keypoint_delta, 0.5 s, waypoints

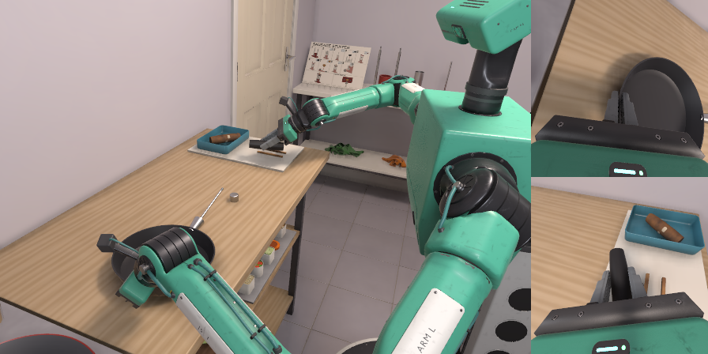R 20 513 1289, -78 61 11, 2 -16 99, 30. L -239 558 610, -49 74 46, 37 -30 88, 6. Base. Camera 588, 2 45 89, 100 -5 0

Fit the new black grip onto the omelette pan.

R462479410513500467492501400 L500500500498501495502498506 B500500500
